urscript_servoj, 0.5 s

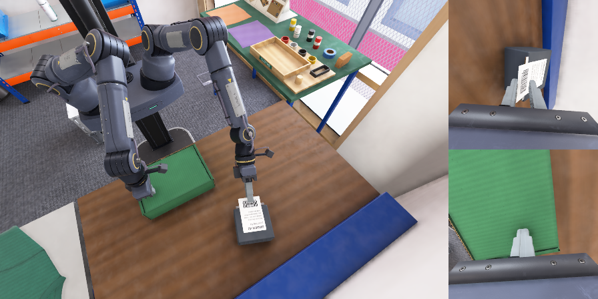R joints -48 81 -68 81 -123 -62 79, 544 -83 91, 0 0 -100, 98 -18 0, 0. L joints 7 63 -6 69 -99 -15 -23, 742 212 92, 71 -29 -64, 59 -25 77, 21. Torso joints 574. Base. Camera 904 49 784, -47 23 -86, 50 87 -4
servoj([-0.8377, 1.4060, -1.1927, 1.4106, -2.1506, -1.0809, 1.3861]) # right
rq_move(255) # right
servoj([0.1272, 1.1037, -0.1129, 1.2091, -1.7313, -0.2551, -0.4063]) # left
rq_move(207) # left
set_torso([0.574])
set_base([0.000, 0.000, 0.0000])

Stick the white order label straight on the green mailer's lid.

servoj([-0.8324, 1.4122, -1.1885, 1.4063, -2.1487, -1.0785, 1.3858]) # right
servoj([0.1207, 1.1093, -0.1217, 1.2004, -1.7395, -0.2595, -0.3892]) # left
rq_move(250) # left
set_base([0.000, 0.000, 0.0003])
